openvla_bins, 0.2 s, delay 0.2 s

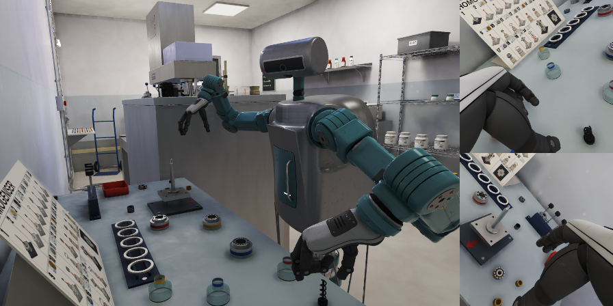R -142 -93 1269, 3 98 18, -80 13 -58, 96, tips 15 -12 123, 21 106 124, 4 106 125. L 152 203 510, 2 88 48, 100 -3 2, 36, tips 15 -11 124, 15 -81 125, 6 -43 74. Base. Camera 393, -3 -98 -18

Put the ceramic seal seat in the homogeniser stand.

128 128 128 128 128 128 255 128 128 128 128 128 128 128 128 128 138 148 121 136 132 128 84 127 131 128 127 123 128 128 128 129 128 128 128
